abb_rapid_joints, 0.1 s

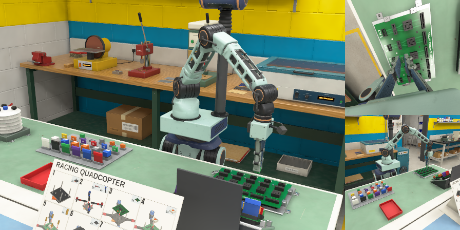R joints -50 36 11 89 -8 56 -26, 314 462 104, 0 -1 -100, 100 1 0, 13. Torso joints 371. Base. Camera 1628 828 744, -83 -47 -32, -50 87 2
MoveAbsJ [-50.4,35.9,11.4,89.1,-8.2,56.2,-26.3], vmax, fine, tool0;
g_MoveTo 12.8;
Set_torso [371.4];
Set_base [0.0,0.0,0.0];

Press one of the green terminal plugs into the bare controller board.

MoveAbsJ [-55.2,40.7,11.7,80.8,-8.9,59.4,-22.1], vmax, fine, tool0;
g_MoveTo 0.0;
Set_base [-0.1,0.0,0.0];
